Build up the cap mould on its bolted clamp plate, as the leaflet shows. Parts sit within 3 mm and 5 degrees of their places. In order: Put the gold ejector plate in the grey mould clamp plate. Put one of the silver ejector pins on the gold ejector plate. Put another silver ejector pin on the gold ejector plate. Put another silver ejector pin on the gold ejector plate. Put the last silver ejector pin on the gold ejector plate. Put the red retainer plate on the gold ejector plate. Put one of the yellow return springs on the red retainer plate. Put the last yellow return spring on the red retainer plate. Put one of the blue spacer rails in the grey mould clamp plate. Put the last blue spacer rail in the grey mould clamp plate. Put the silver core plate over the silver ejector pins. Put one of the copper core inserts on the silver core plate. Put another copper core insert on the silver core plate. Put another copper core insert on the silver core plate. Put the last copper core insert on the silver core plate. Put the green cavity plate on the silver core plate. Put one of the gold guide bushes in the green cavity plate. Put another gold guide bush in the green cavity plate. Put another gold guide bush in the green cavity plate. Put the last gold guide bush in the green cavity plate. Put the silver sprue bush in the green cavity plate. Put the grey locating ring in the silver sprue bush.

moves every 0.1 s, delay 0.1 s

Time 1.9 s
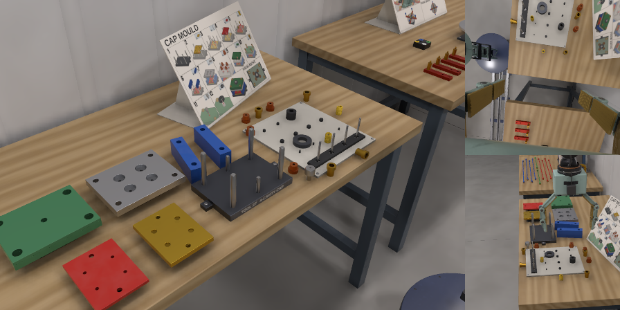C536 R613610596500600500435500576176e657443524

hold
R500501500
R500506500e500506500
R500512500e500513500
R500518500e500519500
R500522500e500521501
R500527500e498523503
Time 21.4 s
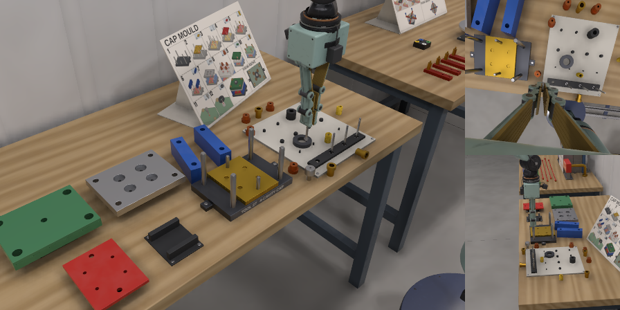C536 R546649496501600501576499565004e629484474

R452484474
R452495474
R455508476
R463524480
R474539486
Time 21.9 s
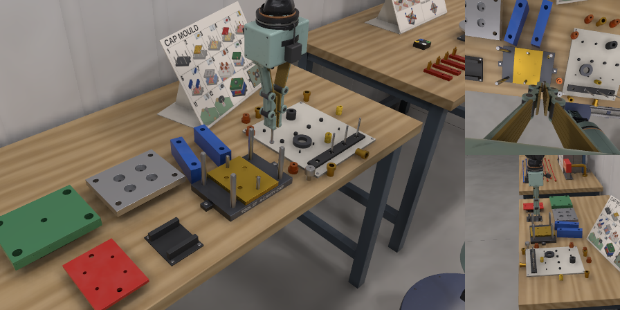C536 R523649484503600501576498565004e613491469

R485545492
R494542497
R499532499
R501522499
R500512499
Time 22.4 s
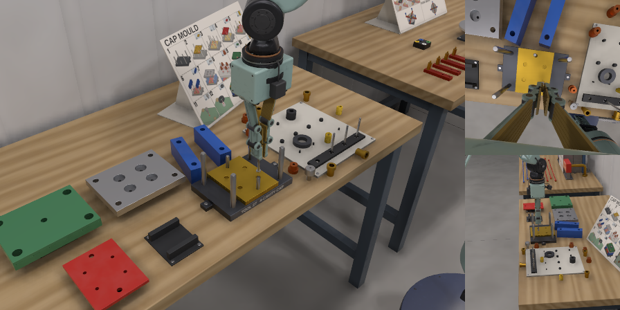C536 R519667482501600500576500565004e601499470

R500506500
hold
R500502500
hold
hold
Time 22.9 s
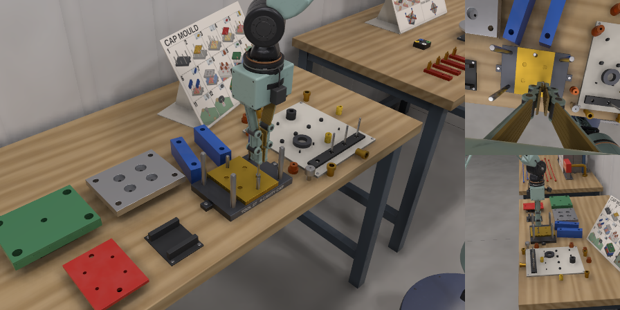C536 R519669482500600500576500565004e600500470

hold
R500501500
R500502500
R500503500
R501504500
R500504500
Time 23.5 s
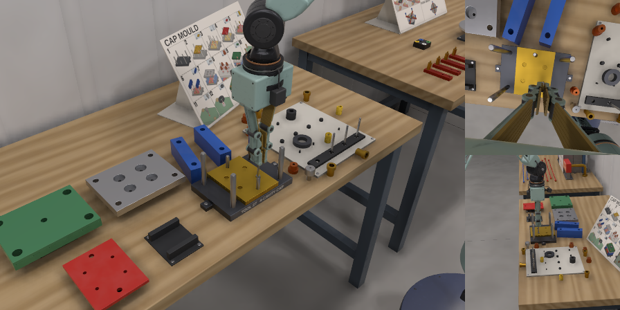C536 R519670482500600500576500565004e600500470

R500503500
hold
R500501500
hold
hold
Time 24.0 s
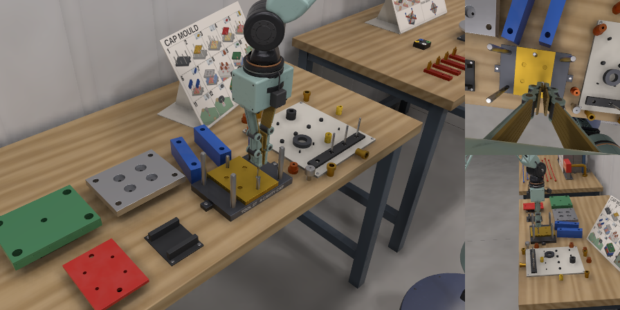C536 R519671482500600500576500565004e599501470

R500500500500500500520
hold
R500499500
R500497500
R500491500
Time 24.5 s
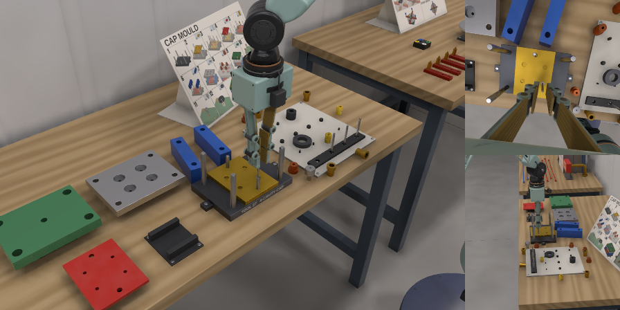C536 R519670482500600500576500565026e600501470

R501484500
R503474501
R507469504
R518473512
R531482520
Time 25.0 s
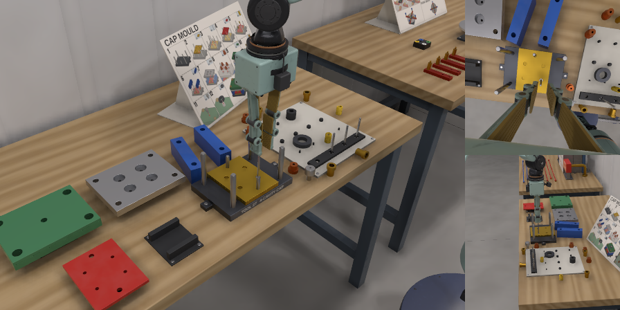C536 R523658484500600500576500565026e609494470

R542490526
R546496528
R547501529
R547502529
R547501529
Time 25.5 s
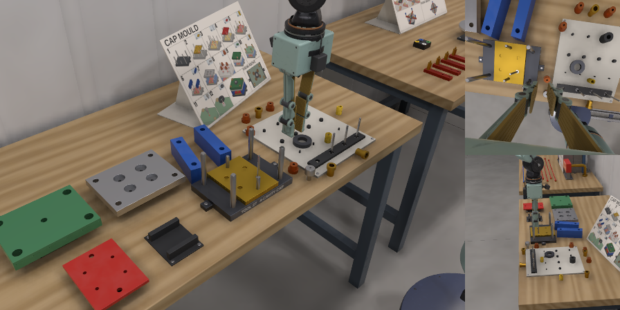C536 R546656498498600499576502565026e625485477

R546502529
R546504528
R543507526
R535511521
R525515516
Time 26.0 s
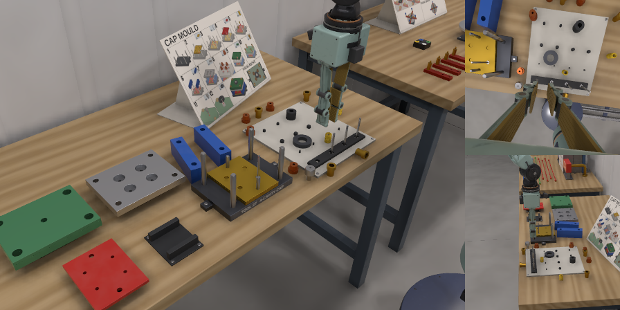C536 R569659511498600499576502565026e637481483

R515515509
R507512504
R502508501
R500504501
hold
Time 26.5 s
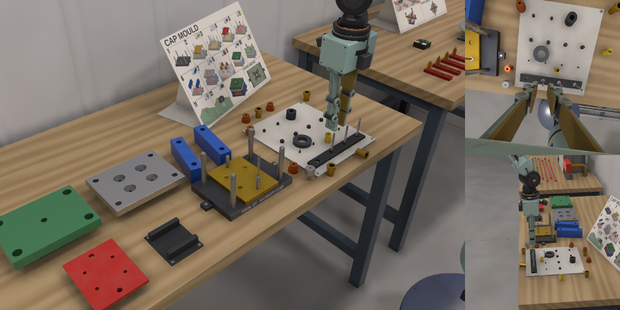C536 R573664514500600499576500565026e634483486

R500500500
hold
hold
R500509500
R500517500
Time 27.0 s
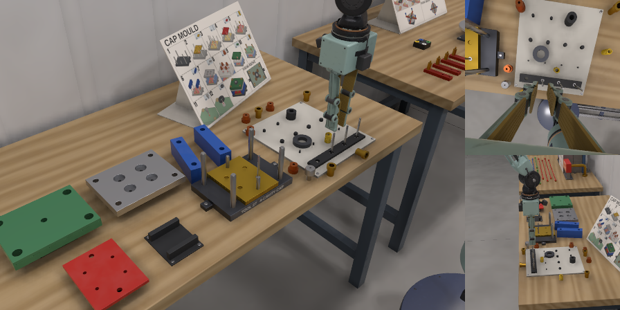C536 R573665514500600500576500565026e633483486

R499524501
R501523500
R500518500
R500511500
R500504500
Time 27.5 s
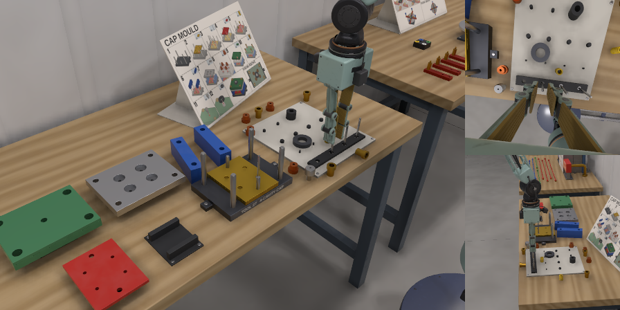C536 R573676514501600500576500565026e625488490

hold
hold
hold
R500500500500500500474
hold
hold
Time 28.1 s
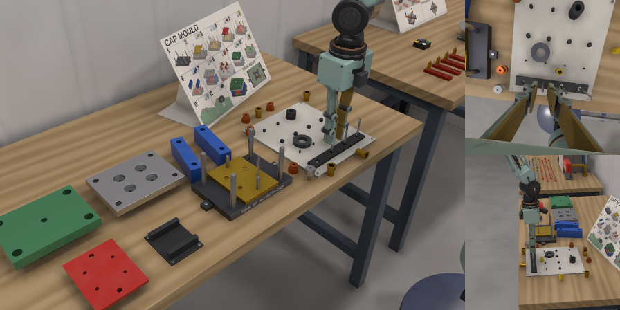C536 R573676514500600500576500565024e625488490

hold
hold
hold
R500499500
R500493500
R498485499
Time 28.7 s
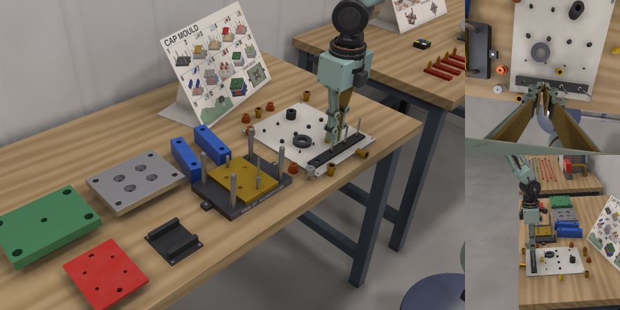C536 R573675514500600500576500565004e626488489

R490478496
R479476492
R466480487
R455486483
R450493482
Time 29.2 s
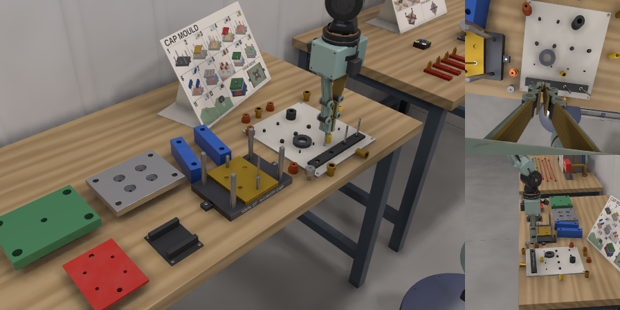C536 R563665510501600500576499565004e626486483

R449496481499499501500
R449497481
R449496481
R449497481
R449498481
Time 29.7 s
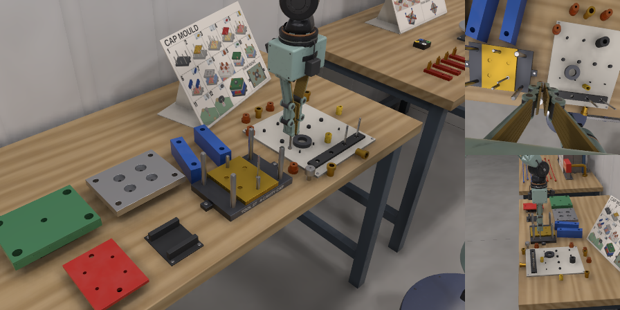C536 R536662501502600500576498565004e612493478

R450500481
R454504482
R463511486
R473517490
R486516495
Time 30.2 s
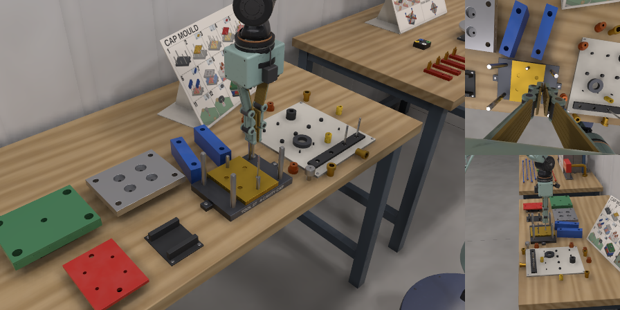C536 R513664492502600500576498565004e598503475

R495513498
R500508500
R500505500
hold
R500501500
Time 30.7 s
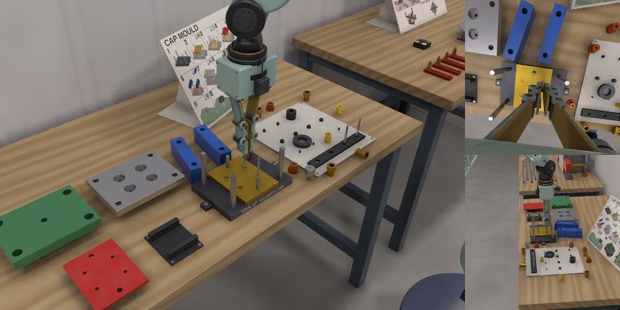C536 R510668492500600500576500566004e596504475

hold
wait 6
R501502500
R501503500
R500504500
R500503500
